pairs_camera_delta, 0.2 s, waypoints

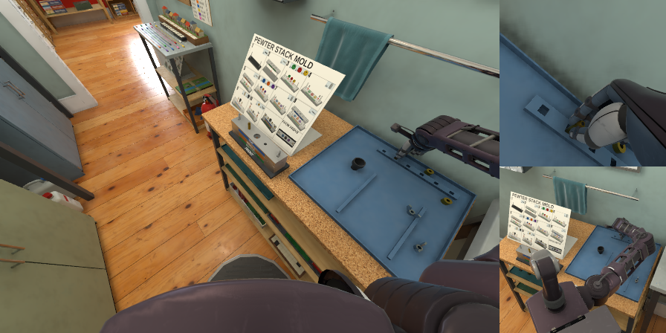R 547 -43 605, 1 58 82, 80 -49 34, 1, tips 13 31 105, 21 45 106, 5 45 105, -8 33 51, -18 33 46. Base. Camera 508, 0 -57 -82

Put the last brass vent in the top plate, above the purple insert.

position x=-3 y=-13 z=-18 grip=-1 thumb thumb_x=+1 thumb_y=+9 thumb_z=-3 index index_x=-1 index_y=-5 index_z=-2 middle middle_x=+0 middle_y=-4 middle_z=-2 ring ring_x=+0 ring_y=+1 ring_z=-2 little little_x=+0 little_y=+1 little_z=-2 | base forward=+0 left=+0 turn_left=+0.0
